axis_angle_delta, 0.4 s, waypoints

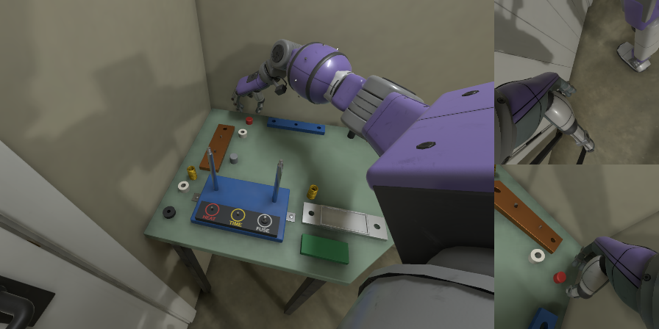R 606 -476 851, 12 -17 -98, 82 58 0, 41, tips 15 19 125, 24 75 126, 6 75 125, -10 40 67. L -34 331 403, -62 17 -76, -78 -7 62, 96, tips 15 12 123, 21 -106 124, 4 -106 125, -13 -107 122. Base. Head -42 50. Camera 144 -51 1307, 48 -43 -77, -67 -74 0

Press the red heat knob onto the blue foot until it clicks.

right position: -0.9 0.9 -2.3; rotation: 0.82 -0.57 0.07 0.5; thumb: 0.0 0.0 0.0; index: 0.0 0.0 0.0; middle: 0.0 0.0 0.0; ring: 0.0 0.0 0.0
left position: 0.0 0.0 0.0
base: 0.0 0.0 0.0
